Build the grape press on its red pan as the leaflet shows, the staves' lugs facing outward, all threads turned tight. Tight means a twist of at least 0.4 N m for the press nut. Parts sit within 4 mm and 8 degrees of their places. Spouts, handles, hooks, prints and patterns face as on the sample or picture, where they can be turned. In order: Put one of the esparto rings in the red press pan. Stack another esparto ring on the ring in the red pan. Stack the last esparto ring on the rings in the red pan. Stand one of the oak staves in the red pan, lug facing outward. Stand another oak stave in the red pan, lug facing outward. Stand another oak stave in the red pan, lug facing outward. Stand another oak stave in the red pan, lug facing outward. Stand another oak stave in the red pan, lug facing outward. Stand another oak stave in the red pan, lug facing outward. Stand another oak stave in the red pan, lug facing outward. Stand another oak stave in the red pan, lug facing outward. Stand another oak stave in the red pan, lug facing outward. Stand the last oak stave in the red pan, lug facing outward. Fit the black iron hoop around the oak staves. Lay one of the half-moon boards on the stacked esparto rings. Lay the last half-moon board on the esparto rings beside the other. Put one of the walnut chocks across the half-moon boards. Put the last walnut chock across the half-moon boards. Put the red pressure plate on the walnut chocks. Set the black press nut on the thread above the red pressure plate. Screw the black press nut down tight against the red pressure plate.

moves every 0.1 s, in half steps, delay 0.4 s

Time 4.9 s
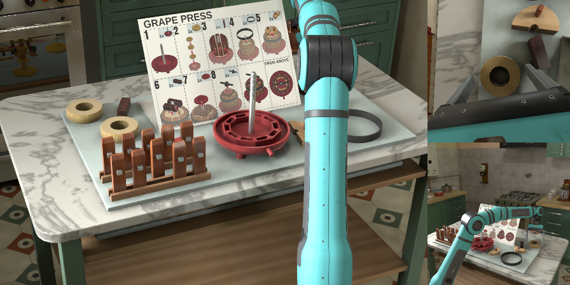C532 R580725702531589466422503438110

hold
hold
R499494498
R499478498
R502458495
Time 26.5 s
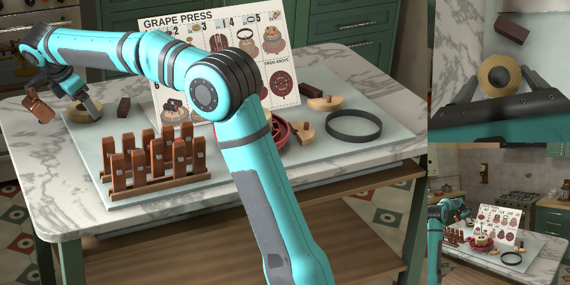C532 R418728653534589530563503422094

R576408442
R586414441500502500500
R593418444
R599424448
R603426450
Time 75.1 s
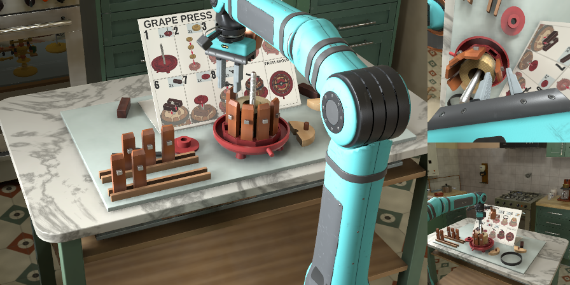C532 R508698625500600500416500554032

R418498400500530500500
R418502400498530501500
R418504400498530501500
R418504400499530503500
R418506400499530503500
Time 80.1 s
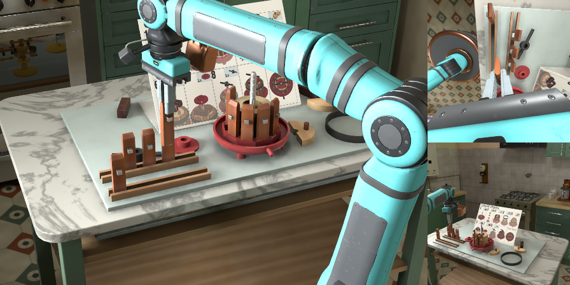C532 R476689581500600499434501575010

R542472544502456499500
R540474543500456500500
R540476543500456500500
R537476542500456500500
R537478542502456499500
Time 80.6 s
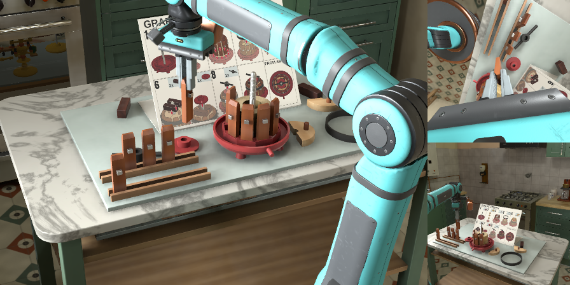C532 R486681592501600500412501547010

R536480540502456499500
R538482539502456499500
R538486539502456499500
R535488538500456500500
R533488539500456500500
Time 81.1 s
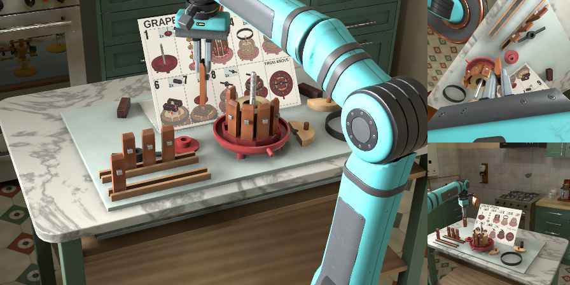C532 R494676603501600500401501513010

R533490539500456500500
R534492537502454499500
R534494537502456499500
R533496535500456500500
R533500535500456500500
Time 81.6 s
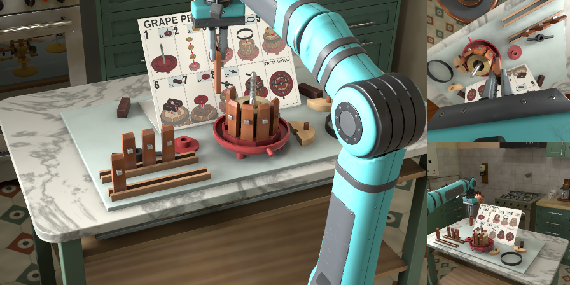C532 R502673612501600500403501478010

R533504535500456500500
R532506533500456500500
R532510533500456500500
R532514533500456500500
R532518533502456499500
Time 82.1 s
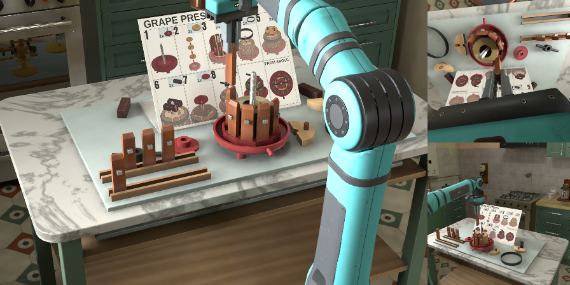C532 R510673621500600501417501445010

R531524531500456500500
R531534527500456500500
R532544524500456500500
R532564520500458500500
R530578514499460498500
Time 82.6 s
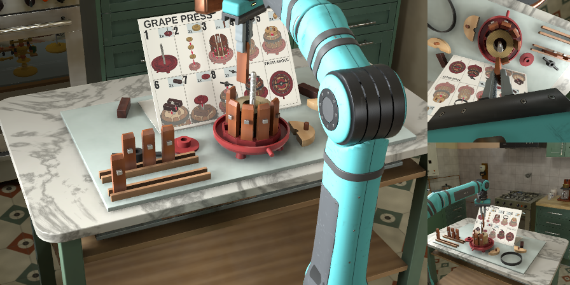C532 R517676629500600501441501419010

R523584506499472498500
R515572499500482500500
R508550494
R504530494
hold
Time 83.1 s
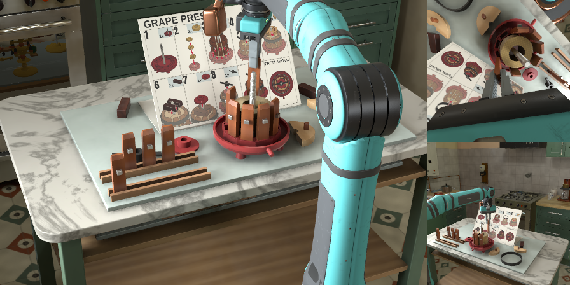C532 R525690634500600500472500404010

hold
R501498497
hold
hold
hold
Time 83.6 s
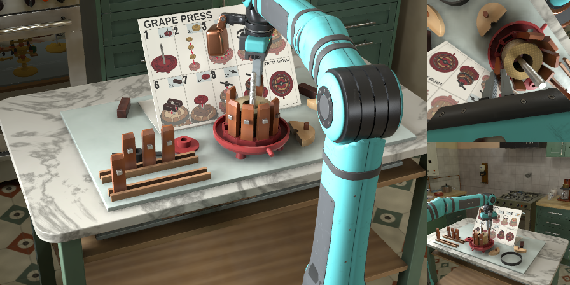C532 R526700634500600500477500403010

hold
R498496496
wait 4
R501500497
R501502497
R499504498
R499508498
R499510498
R501512497
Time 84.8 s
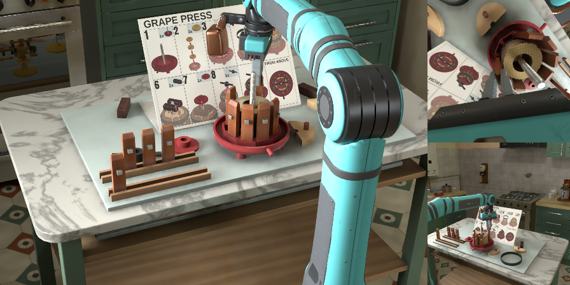C532 R526700634500600500477500403010

R501510497
R501510497
R501510497
R501510497
R499508498
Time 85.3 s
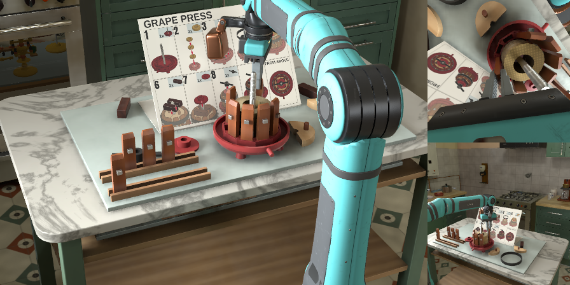C532 R526702634500600500477500403010

R499502498500498500522
hold
hold
hold
hold
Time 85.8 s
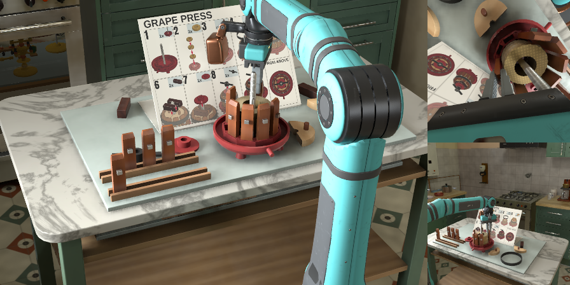C532 R526705634500600500477500403010

hold
R501480497
R496462496
R472446489500498500500
R443446480500494500500
R414454467500486500500
R400468452500480500500
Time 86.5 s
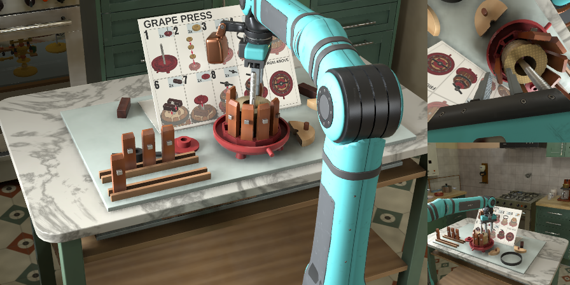C532 R526703634500600500478500403032

R396482441500474500500
R396490432500472500500
R399498428500470500500
R399502425499470503500
R401508424499468503500
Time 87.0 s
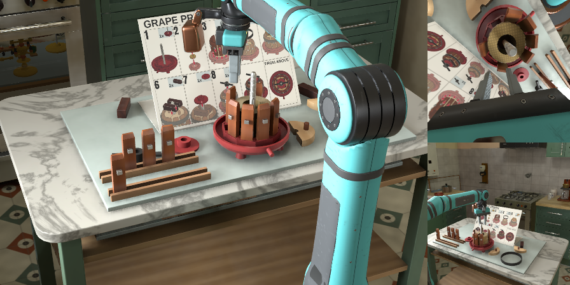C532 R510694628500600500487500401032

R403508424499468503500
R403512424500470500500
R404514421498472501500
R406516420498472501500
R408518421499474503500
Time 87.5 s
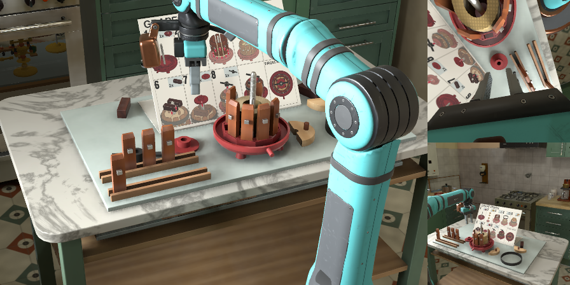C532 R486694611500600500511500401032

R413520425499478503500
R421520432499482503500
R439516446498488501500
R458512461
R475508477
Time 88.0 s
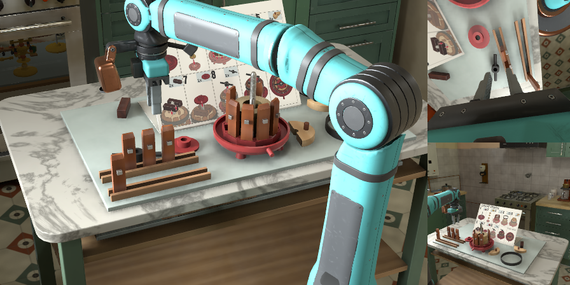C532 R464697594500600501532500405032

R487504488
R495502494
R500500496500498500500
hold
hold
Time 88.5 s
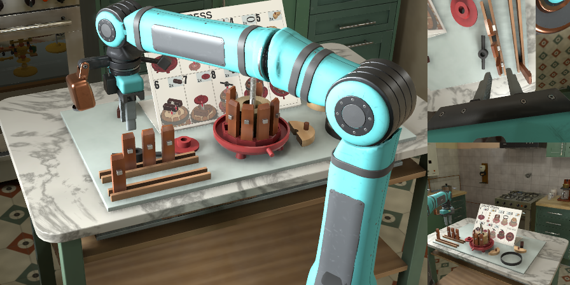C532 R453701584500600500539500408032

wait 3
R503498501
hold
R503498501
hold
hold
R502510499
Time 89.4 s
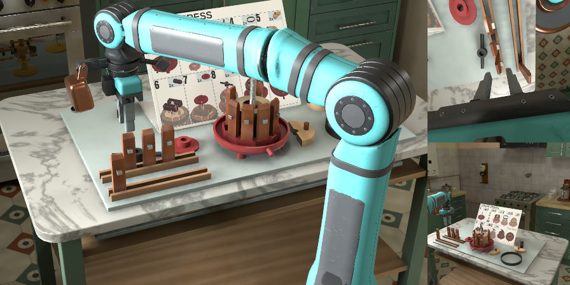C532 R452701584500600500540500408032

R502524499
R502540499
R504546498
R502540499
R504530498
R502514499
hold
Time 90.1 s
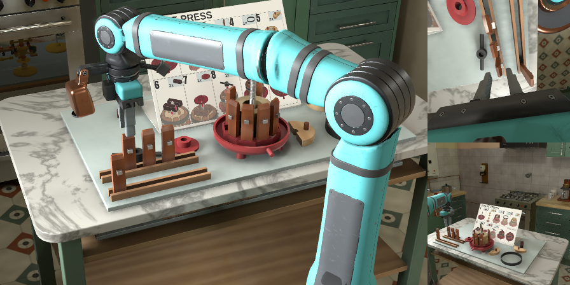C532 R452705584500600500540500408032

R502500499
R502498499501502502468
hold
hold
hold
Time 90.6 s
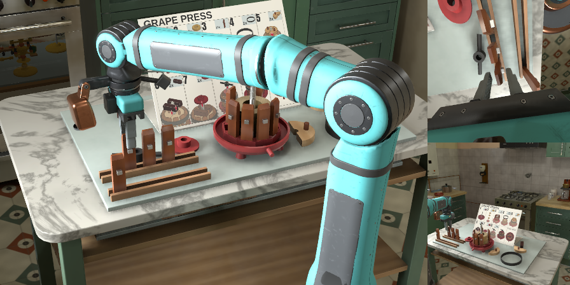C532 R452712584500600500540500408032

R502494499
R502478499
R504460503
R506444521500510500500
R511438544500524500500
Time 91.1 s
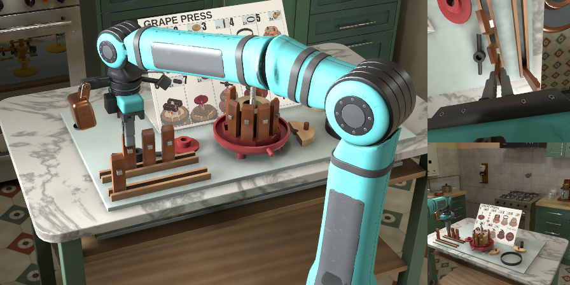C532 R452712584500600500539500408010

R519448551500536500500
R528462546500542500500
R531474536500544500500
R534482532500546500500
R535486529502546499500
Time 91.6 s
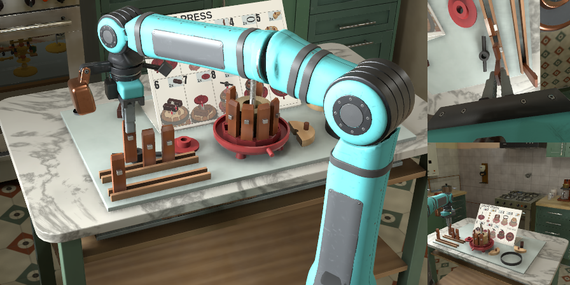C532 R453703587500600500533500406010

R538488526502544499500
R539490523502544499500
R539492523500544500500
R540494522500546500500
R540494522500546500500
